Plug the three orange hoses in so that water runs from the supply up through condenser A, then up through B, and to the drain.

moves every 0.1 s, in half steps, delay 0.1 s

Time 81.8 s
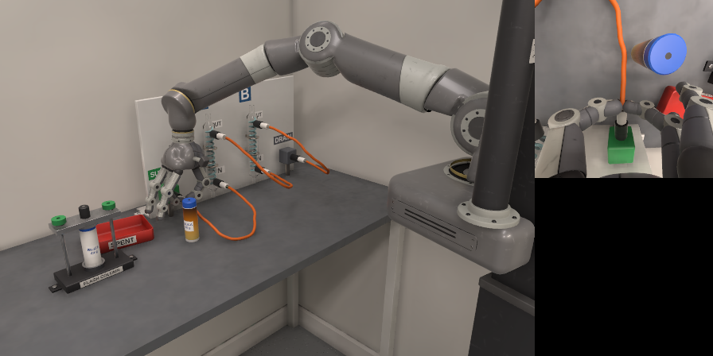C521 R440622538496600495426493433000t500485658i530594677m500508661r470594676e531519516

R500500500t500493499i500522487m500509497r500519489
R500498500t500487500i500526483m500517499r500521487
R500488500t500486501m500518499r500518487
R502476499t500490501i500511492m500513501r500512490
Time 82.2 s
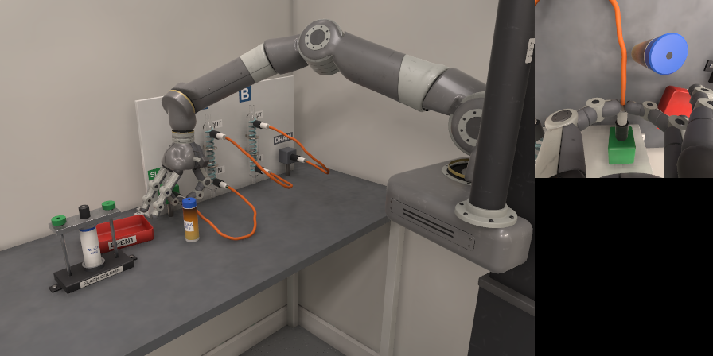C521 R440622539496600495426493433010t500481657i530614665m500515659r470612667e532518517

R502464496t500496500m500504500r500507494
R504452495r500504497
R506436494
R508422493t500501500
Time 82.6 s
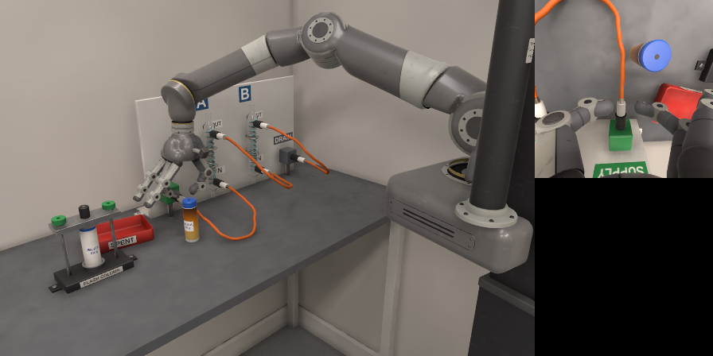C521 R440614538495600495426493433031t500472658i530624657m500526660r470624657e533513516

R511412487e521454492
R514410480
R522416466502504499500
R529424451504508500500
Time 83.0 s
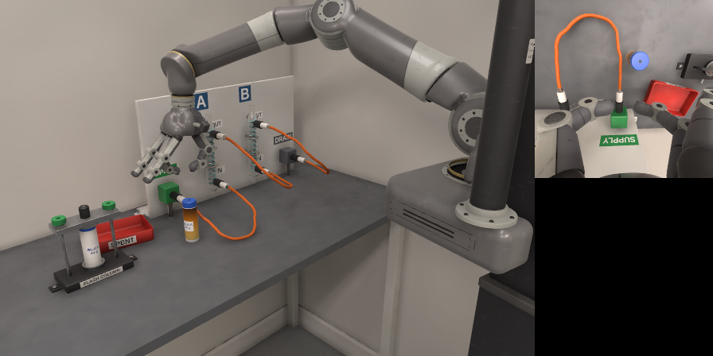C521 R442598536495600495426493433030t500472658i530624658m500526660r470625657e538502514

R536436435506508499500
R541448428506510499500
R541456423507512500500
R541460423509510499500
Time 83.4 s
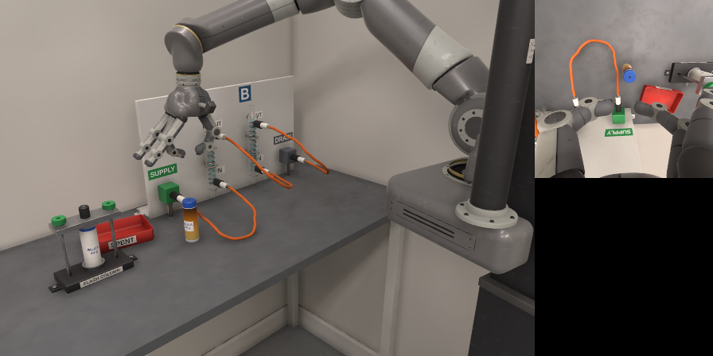C521 R450581522495600500422496438030t500473658i530624658m500526660r470625657e547485506

R535466433506508499500
R527474447503508498500
R519482466503506498500
R514488476
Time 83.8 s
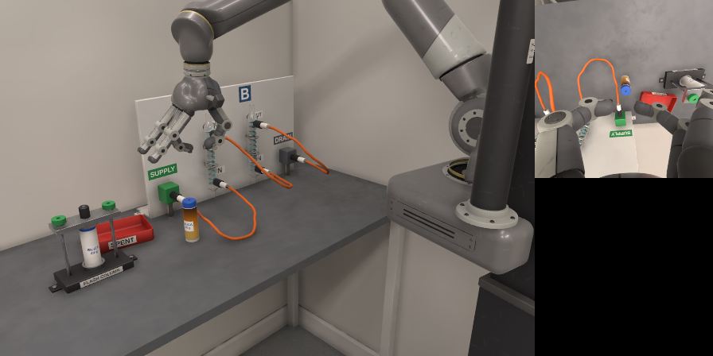C521 R458573507494600506417499444030t500473658i530624658m500526660r470625657e555473496

R508492486
R503496494499502498500
R501498497
hold
